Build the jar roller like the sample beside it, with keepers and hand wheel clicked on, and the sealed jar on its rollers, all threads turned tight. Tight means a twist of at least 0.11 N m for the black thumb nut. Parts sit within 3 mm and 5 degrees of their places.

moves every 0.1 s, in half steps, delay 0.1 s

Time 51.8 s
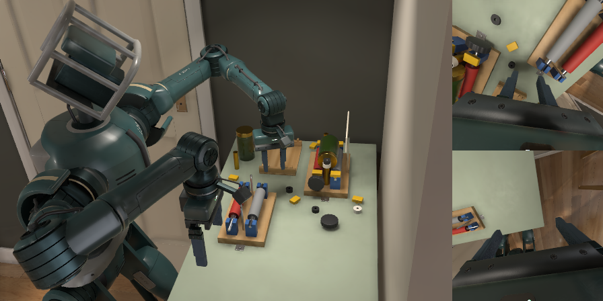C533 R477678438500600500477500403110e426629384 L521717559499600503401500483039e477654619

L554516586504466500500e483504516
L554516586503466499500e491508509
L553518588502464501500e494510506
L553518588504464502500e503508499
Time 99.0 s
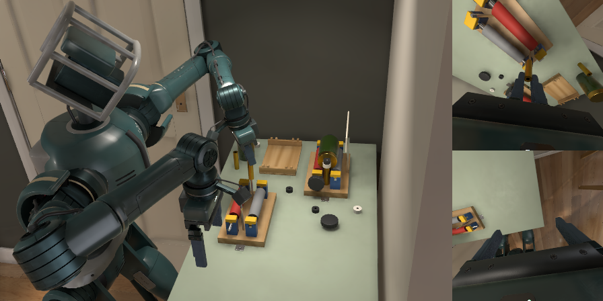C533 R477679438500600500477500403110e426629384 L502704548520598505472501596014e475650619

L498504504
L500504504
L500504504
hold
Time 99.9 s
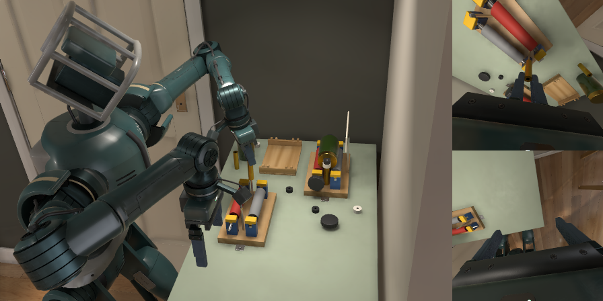C533 R477678438500600500477500403110e426629384 L501704548519598504472502596014e474651620

L501512498
hold
L500502500
hold
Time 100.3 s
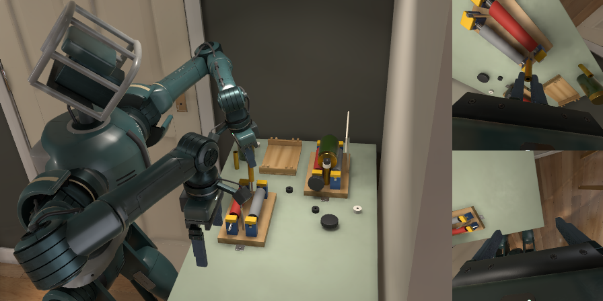C533 R477678438500600500477500403110e426629384 L501706548519598505472501596014e475651619

hold
L500514500
L500530500
L500546500
L500556500
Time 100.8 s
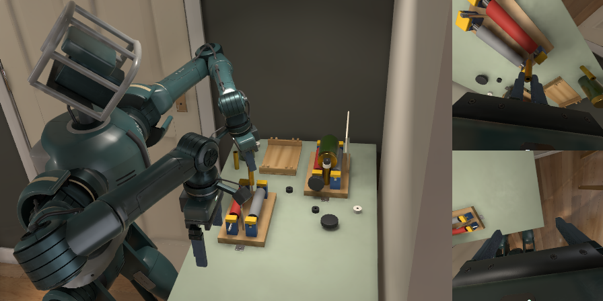C533 R477678438500600500477500403110e426629384 L502712548519598505472501596014e476653619

L500554500
L500544500
L500530500
L500518500501498498511
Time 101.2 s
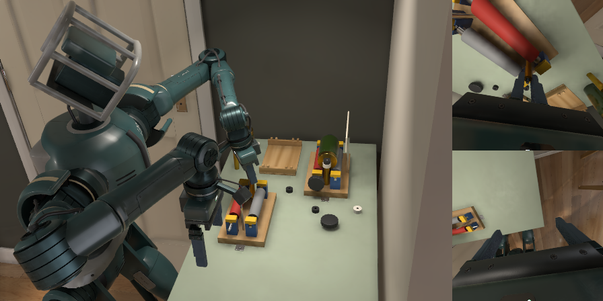C533 R477678438500600500477500403110e426629384 L501722548519598505472501596014e477657619

L500508500
hold
hold
L500498500
L501484503
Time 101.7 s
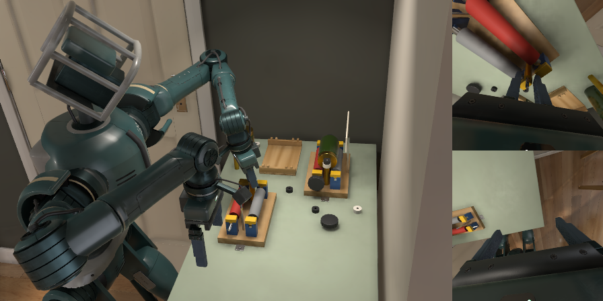C533 R477679438500600500477500403110e426629384 L501723548520598505471501596025e477657618

L502468505499494502500e493484501
L500454516499478502500e486482509
L501448528501460503500e483486514
L502456538499448502500e478490515
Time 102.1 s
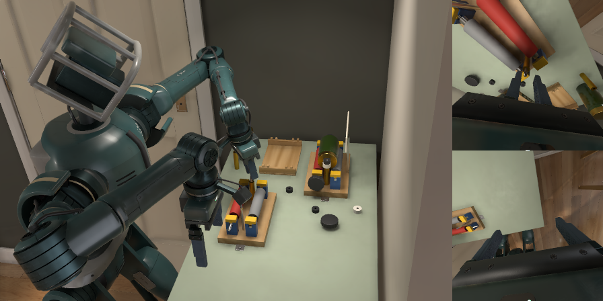C533 R477678438500600500477500403110e426629384 L502714552517598508456501590025e475654620

L502472542499442502515
L501484544499440502500
L501490544499440502500
L501494544498440504500
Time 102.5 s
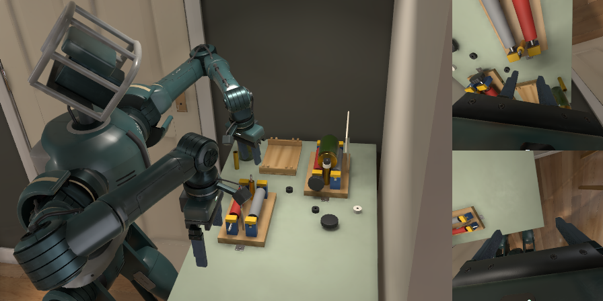C533 R477679438500600500477500403110e426629384 L502709560512598512425501566040e470654623

L501498544498440504500
L500500543499440502500
L501500541498440499500
L501498539497440501500
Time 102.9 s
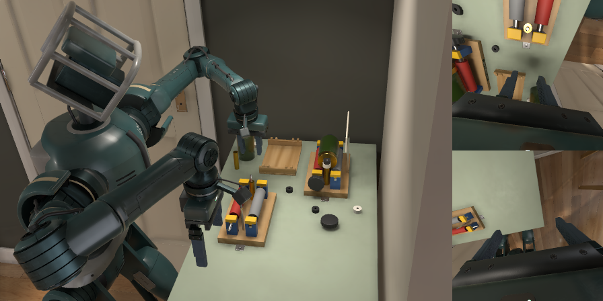C533 R477679438500600500477500403110e426629384 L502709569505599514404501526040e465657627

L502498542497440501500
L502500542498440499500
L502500542498440499500
L501500539498442499500
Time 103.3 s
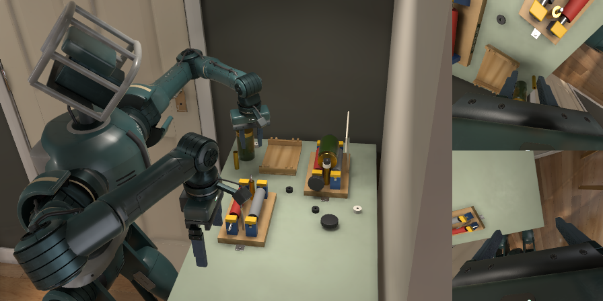C533 R477679438500600500477500403110e426629384 L503709580498599512403501475040e457660632

L501500539498442499500
L503500540498440499500
L503498540498440499500
L503498540498440499500
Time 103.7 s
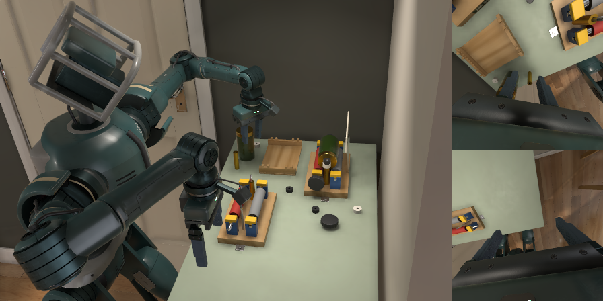C533 R477679438500600500477500403110e426629384 L503709587494599509420501439040e452662633

L503498540499440497500
L503500540499440497500
L503500540499440497500
L503500540499440497500
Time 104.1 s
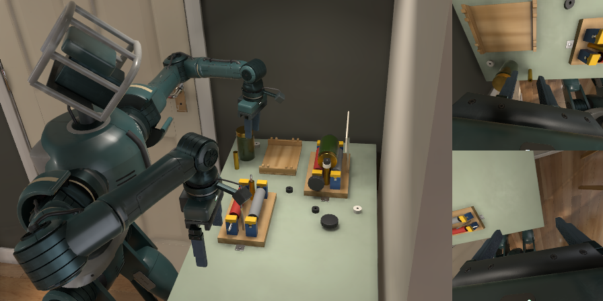C533 R477679438500600500477500403110e426629384 L504708597493600504461501408040e445665636

L505498541499440497500
Re500498500 L505498541499440497500e479514505
L505500541500440496500e480516503
L505500541502440496500e483512502
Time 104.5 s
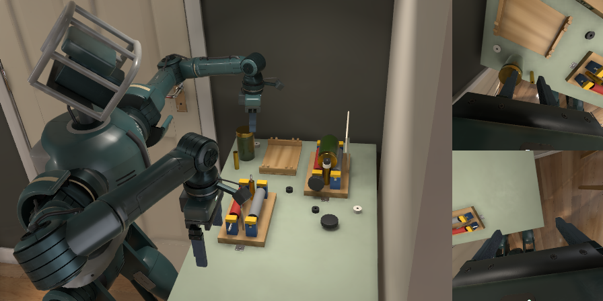C533 R477678438500600500477500403110e426629384 L505708606495600500506500400040e440667637

L503500540501440498500
L503500540501442498500
L505502541502442496500
L505506541502440496500
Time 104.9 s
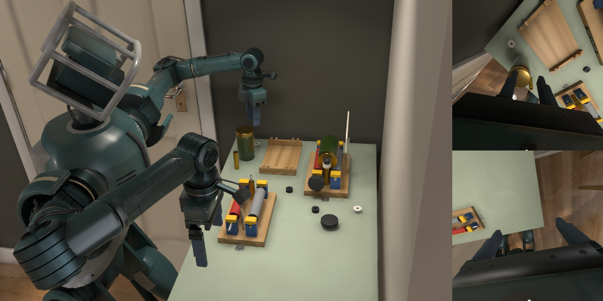C533 R477679438500600500477500403110e426629384 L506708616497600498549500413040e437669637

L505510541504440497500
L505520541503440499500
L504530543503440499500e491510500
L503552540504444497500
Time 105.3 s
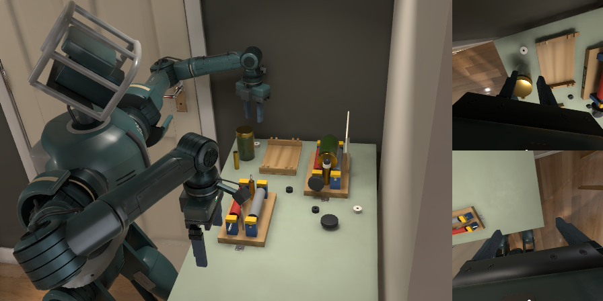C533 R477679438500600500477500403110e425629384 L506711624498600499579500439040e435669637

L505572537502450496500
L502588526501464498500
L500590513503482499500
L500572504503494499500
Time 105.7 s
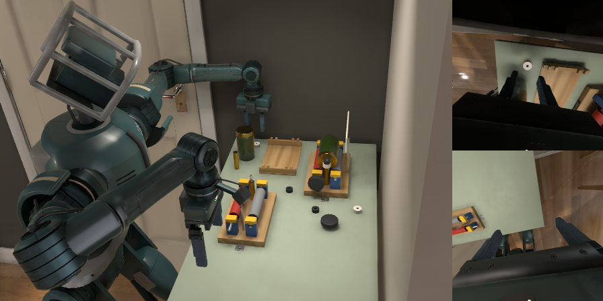C533 R477678438500600500477500403110e426629384 L507730631500600500595500468040e432670637

L500546500
L501520498
L500506500
L500500500
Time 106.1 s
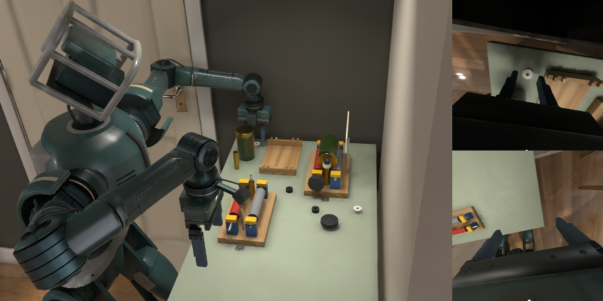C533 R477679438500600500477500403110e426629384 L507737631500600501595500468040e433670637

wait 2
L500508500
L500518500
L500522500
L500522500e503504499
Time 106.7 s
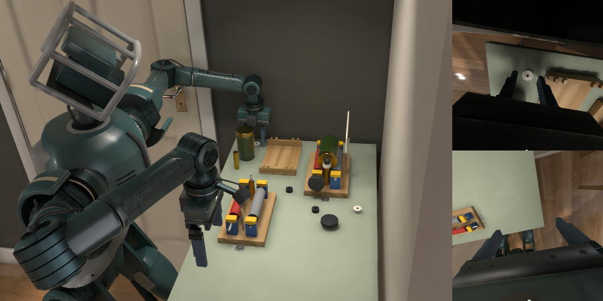C533 R477679438500600500477500403110e426629384 L507738631500600501595500468040e433670637

L500516500e503506499
L500510500500500500460
hold
hold
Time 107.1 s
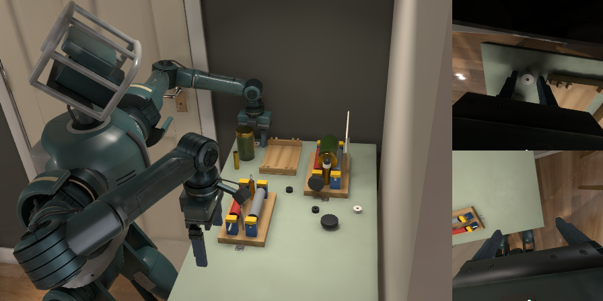C533 R477678438500600500477500403110e426629384 L507742631500600501595500468033e434670637

hold
hold
hold
L500498500
L500484500
